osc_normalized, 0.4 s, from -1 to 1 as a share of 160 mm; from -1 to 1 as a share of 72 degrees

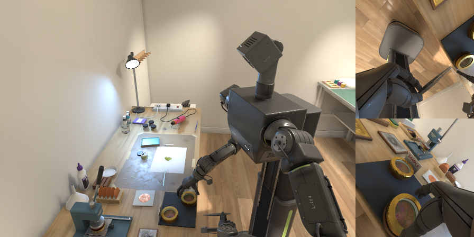R 312 -125 804, 0 0 -100, 100 -7 0, 81, tips 13 -10 103, 20 90 104, 6 90 105, -8 34 55, -18 33 50. L 236 120 911, -34 -94 0, 16 -6 99, 2, tips 12 -32 105, 20 -47 105, 5 -46 105, -8 -34 52, -18 -33 47. Base. Camera 549 702 1693, -20 -87 -46, -97 24 -3

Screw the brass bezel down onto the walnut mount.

[-0.004, 0.026, 0.050, 0.001, -0.006, 0.317, -1.00, 0.000, 0.000, 0.000, 0.000, 0.000, 0.000, 0.000, 0.000, 0.000, 0.000, 0.000, 0.000, 0.000, 0.000, 0.000, 0.001, 0.002, 0.000, 0.000, 0.000, 0.000, 1.00, 0.000, 0.000, 0.000, 0.000, 0.000, 0.000, 0.000, 0.000, 0.000, 0.000, 0.000, 0.000, 0.000, 0.000, 0.000, 0.000, 0.000, 0.000]
